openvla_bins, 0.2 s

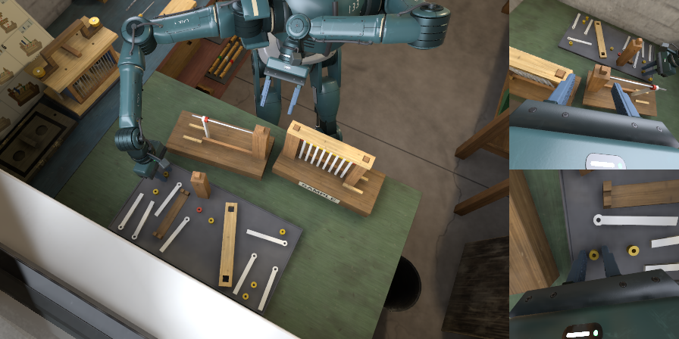R -290 13 1110, 24 46 86, -31 87 -38, 28. L 62 -177 948, -26 91 34, -95 -30 9, 68. Base. Camera 1907, 1 -38 -92

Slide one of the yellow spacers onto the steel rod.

128 128 128 128 127 129 1 128 128 128 128 128 128 157 128 128 128
